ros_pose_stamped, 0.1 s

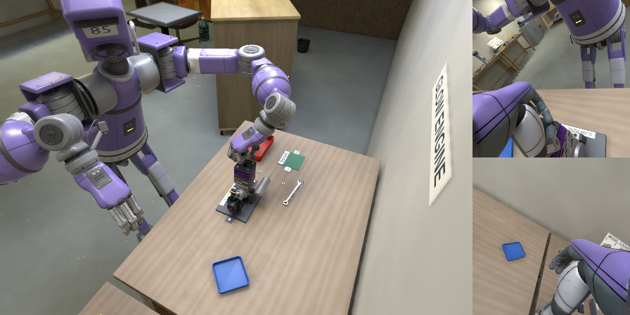R 428 -273 261, 0 0 -100, 100 -1 0, 69, tips 15 5 125, 21 89 125, 4 89 126, -12 89 122. L 472 120 157, 0 0 -100, 60 80 0, 0, tips 18 -36 106, 18 -56 108, 6 -45 63, -10 -43 56. Base. Camera 876 -425 796, -46 58 -68, 79 61 -1
right_pose: {position: {x: 0.4282, y: -0.2728, z: 0.2615}, orientation: {x: -0.710, y: -0.705, z: 0.002, w: 0.001}}
right_gripper: {position: 0.0689}
right_thumb: {thumb_x: 0.0152, thumb_y: 0.0049, thumb_z: 0.1245}
right_index: {index_x: 0.0213, index_y: 0.0888, index_z: 0.1254}
right_middle: {middle_x: 0.0043, middle_y: 0.0888, middle_z: 0.1255}
right_ring: {ring_x: -0.0124, ring_y: 0.0889, ring_z: 0.1221}
left_pose: {position: {x: 0.4720, y: 0.1204, z: 0.1570}, orientation: {x: 0.315, y: 0.949, z: -0.001, w: 0.002}}
left_gripper: {position: 0.0000}
left_thumb: {thumb_x: 0.0176, thumb_y: -0.0360, thumb_z: 0.1063}
left_index: {index_x: 0.0184, index_y: -0.0564, index_z: 0.1083}
left_middle: {middle_x: 0.0063, middle_y: -0.0446, middle_z: 0.0630}
left_ring: {ring_x: -0.0103, ring_y: -0.0428, ring_z: 0.0565}
base: {forward: 0.0000, left: 0.0000, turn_left: 0.000}

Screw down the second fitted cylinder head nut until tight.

right_pose: {position: {x: 0.4282, y: -0.2727, z: 0.2616}, orientation: {x: -0.709, y: -0.705, z: 0.001, w: 0.002}}
right_gripper: {position: 0.0691}
right_thumb: {thumb_x: 0.0154, thumb_y: 0.0051, thumb_z: 0.1245}
right_index: {index_x: 0.0213, index_y: 0.0887, index_z: 0.1254}
right_middle: {middle_x: 0.0043, middle_y: 0.0887, middle_z: 0.1255}
right_ring: {ring_x: -0.0123, ring_y: 0.0883, ring_z: 0.1221}
left_pose: {position: {x: 0.4702, y: 0.1195, z: 0.1560}, orientation: {x: 0.539, y: 0.843, z: 0.001, w: -0.001}}
left_thumb: {thumb_x: 0.0187, thumb_y: -0.0445, thumb_z: 0.1021}
left_index: {index_x: 0.0205, index_y: -0.0470, index_z: 0.1030}
left_middle: {middle_x: 0.0063, middle_y: -0.0454, middle_z: 0.0630}
left_ring: {ring_x: -0.0103, ring_y: -0.0428, ring_z: 0.0557}
base: {forward: 0.0000, left: 0.0003, turn_left: 0.000}
